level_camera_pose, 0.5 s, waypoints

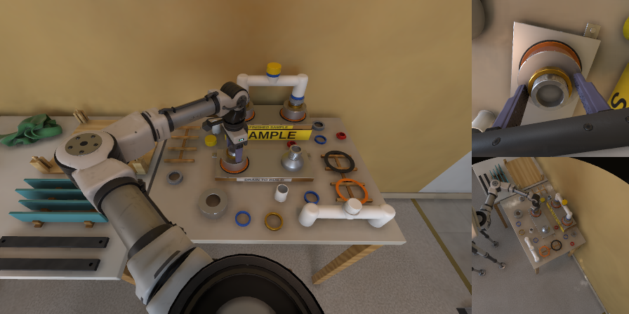R -6 533 496, 0 100 0, -41 0 91, 66. Base. Camera 1419, 0 75 66, 100 0 0
R498633374500600500459500591066 B500500500

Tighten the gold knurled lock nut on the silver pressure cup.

R498633374500600499400500493066
